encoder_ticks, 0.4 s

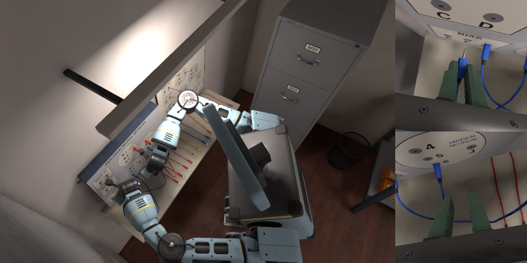R joints 132 22 -114 97 -103 75 -71, 578 -121 156, 37 -18 -91, -51 -86 -4, 22. L joints 120 8 -100 63 -98 62 -152, 679 5 157, 39 -15 -91, -50 -86 -7, 11. Torso joints 401. Base. Camera 314 389 1346, 1 -54 -84, -100 -3 1
3549,2296,752,3155,876,2899,1246,22,3413,2137,906,2767,936,2755,320,11,401,0,0,2048

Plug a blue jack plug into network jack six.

3550,2295,753,3156,877,2899,1246,22,3388,2104,904,2703,941,2748,289,0,401,0,0,2048
